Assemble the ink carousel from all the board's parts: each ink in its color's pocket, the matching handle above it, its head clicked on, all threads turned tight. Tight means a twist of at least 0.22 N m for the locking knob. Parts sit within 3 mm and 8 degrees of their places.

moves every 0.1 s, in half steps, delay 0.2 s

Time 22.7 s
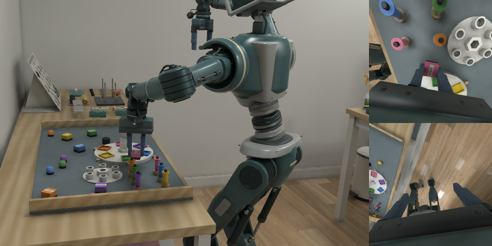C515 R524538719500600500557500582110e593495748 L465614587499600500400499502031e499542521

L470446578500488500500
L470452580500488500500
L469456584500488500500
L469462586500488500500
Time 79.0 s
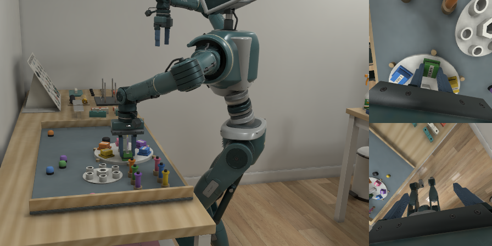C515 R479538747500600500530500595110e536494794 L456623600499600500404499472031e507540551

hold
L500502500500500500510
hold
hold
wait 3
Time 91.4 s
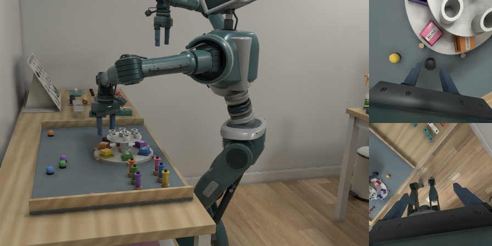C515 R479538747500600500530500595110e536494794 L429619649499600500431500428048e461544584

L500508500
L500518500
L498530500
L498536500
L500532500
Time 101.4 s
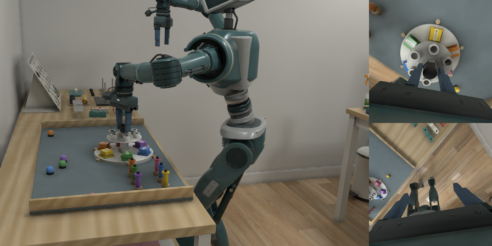C515 R479538747500600500530500595110e536494795 L450605620499600500422499563039e491540557

L500500500500392502500
L500500500500392502500
L500500500502392500500
L500500500502392500500
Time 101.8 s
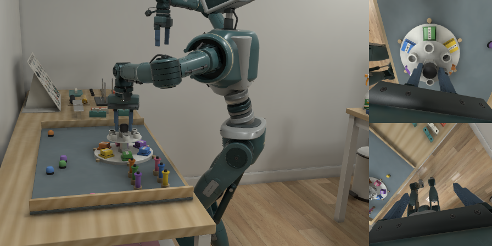C515 R479538747500600500530500595110e536494795 L450605620499600500401499486039e491540557

L500500500500392500500
L500500500500392500500
L500500500500392500500
Re500500500 L500500500500392500500e498492500
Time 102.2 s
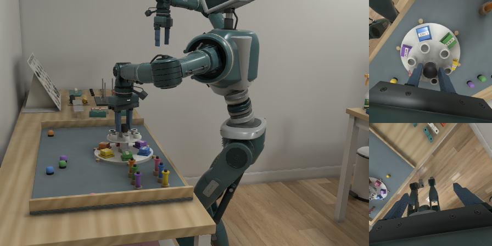C515 R479538747500600500530500595110e536494795 L450605620499600500451500413039e491541557

L500500500500392500500
L498498500500392502500
L502502498500392500500
L500500500500392500500
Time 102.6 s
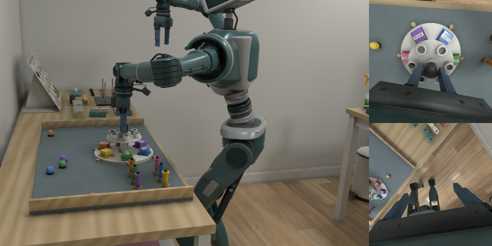C515 R479538747500600500530500595110e536494795 L450605620499600500531501405039e491540557

L500500500500392500500
L500500500500392500500
L500500500500392500500
L500500500500396500500
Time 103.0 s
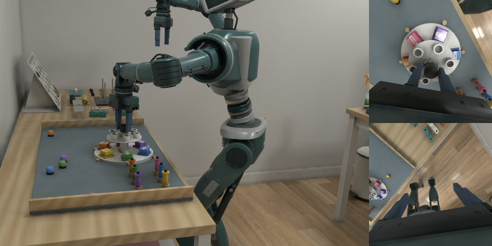C515 R479538747500600500530500595110e536494795 L450605619499600500591501458039e491540557

L500500500500428500500
hold
hold
L500500500500500500490
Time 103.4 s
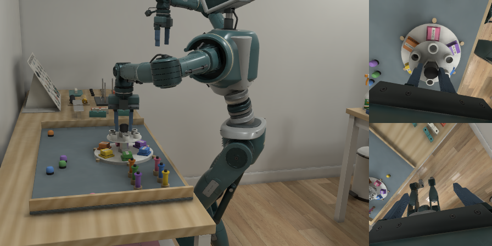C515 R479538747500600500530500595110e536494795 L450605619499600500598501519039e491540557

hold
hold
hold
hold
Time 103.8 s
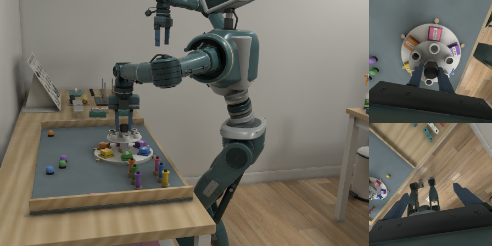C515 R479538747500600500530500595110e536494795 L451605619499600500598501520032e491540557

L498500500500500502497
hold
hold
L498500500500546500500
L498500500500592500500
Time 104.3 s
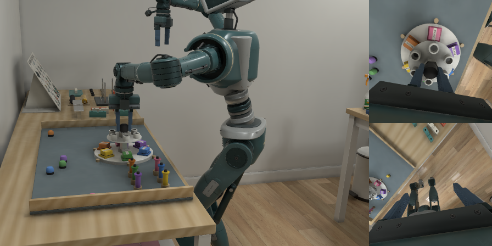C515 R479538747500600500530500595110e536494795 L451605619499600500598501520031e491540557

L498500500500608500500
L498500500500608500500
L498500500500610500500
L498500500500610500500
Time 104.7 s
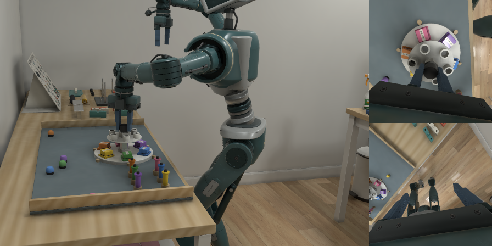C515 R479538747500600500530500595110e536494795 L451605619499600500590501457031e491540557

L498500500500610500500
L498500500500608500500
L498500500500610500500
L498500500500610500500
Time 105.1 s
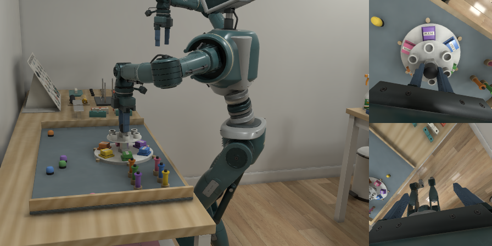C515 R479538747500600500530500595110e536494795 L451605619499600500530501405031e492540557

L498500500498608500500
L498500500498608500500
L498500500500608500500e496494499
L498500500500610500500
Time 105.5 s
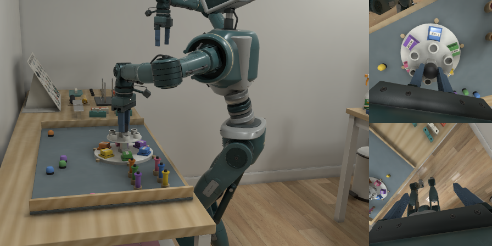C515 R479538747500600500530500595110e536494795 L451605619499600500451499413031e491541557

L498500500500608500500
L498500500500608500500
L498500500500608500500
L498500500500610500500
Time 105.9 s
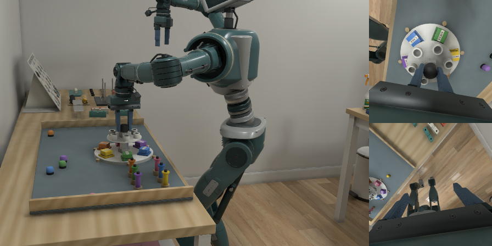C515 R479538747500600500530500595110e536493795 L451605619499600500405499467031e491540557

L498500500500610500500
L498500500500608500500
L498500500498608500500
L498500500498608500500
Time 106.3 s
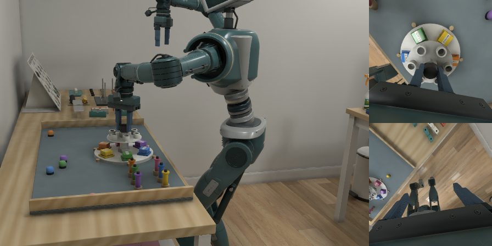C515 R479538747500600500530500595110e536493795 L451605619499600500412499548031e492540557

L498500500500608500500
L498500500500608500500
L498500500500608500500
L498500500500608500500
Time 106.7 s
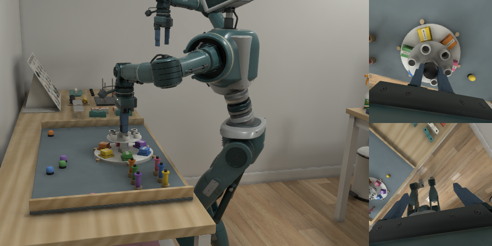C515 R479538747500600500530500595110e536493795 L451605619499600500485500599031e492540557

L498500500498608500500
L498500500498600500500
L498500500500564500500
hold
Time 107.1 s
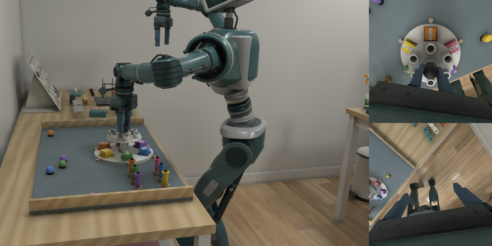C515 R479538747500600500530500595110e536493795 L451605619499600500561501579031e491540557

hold
L498500500500500500500
hold
hold
L498500500500498500508
